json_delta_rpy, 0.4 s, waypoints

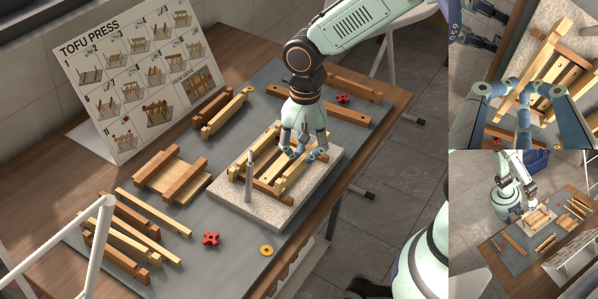R 299 21 102, -8 1 -100, 100 -2 -8, 7, tips 0 -16 146, 5 7 143, -7 6 143. Base. Camera -28 767 848, 43 -60 -68, -81 -59 1

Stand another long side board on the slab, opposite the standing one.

{"arm": {"position": {"x": -0.9, "y": 0.8, "z": -8.1}, "rotation": {"roll": 0.2, "pitch": -0.4, "yaw": 0.6}, "grip": 0.00, "thumb": {"thumb_x": 0.0, "thumb_y": 12.6, "thumb_z": -6.1}, "index": {"index_x": -7.0, "index_y": -8.0, "index_z": -5.0}, "middle": {"middle_x": 7.6, "middle_y": -7.0, "middle_z": -5.5}}, "base": {"forward": -0.1, "left": 0.0, "turn_left": 0.0}}
